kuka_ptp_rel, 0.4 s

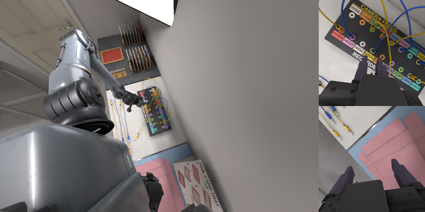R joints -48 14 -32 132 -20 -90 -1, 39 -54 228, -22 17 -96, 78 -57 -28, 94. L joints 10 84 -87 115 15 -37 97, 224 444 160, 40 11 -91, 28 -96 1, 23. Torso joints 706. Head 64 68. Camera 185 51 994, 16 34 -93, 90 -44 0

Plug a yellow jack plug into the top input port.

R: PTP_REL {A1 0.01, A2 0.04, A3 -0.05, A4 -0.02, A5 0.01, A6 0.03, A7 0.06}
L: PTP_REL {A1 7.08, A2 -3.88, A3 7.29, A4 2.15, A5 -46.20, A6 5.94, A7 34.41}
